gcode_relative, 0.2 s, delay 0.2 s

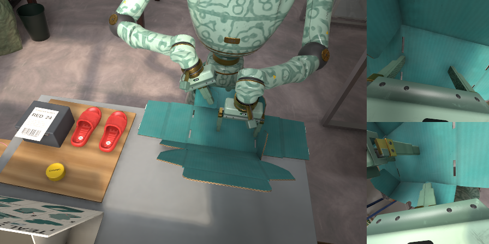R 408 -54 843, 13 51 -85, 6 -86 -51, 0. L 501 45 815, 0 0 -100, -2 -100 0, 110. Base. Camera 1115 -77 1557, -64 -6 -77, -14 99 4

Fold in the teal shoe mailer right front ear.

T1 G91 G1 X11.3 Y-42.5 Z15.2 A3.8 B-1.6 C0.3 S0.0
T2 G91 G1 X0.0 Y0.0 Z0.0 A0.0 B0.0 C0.0 S110.0
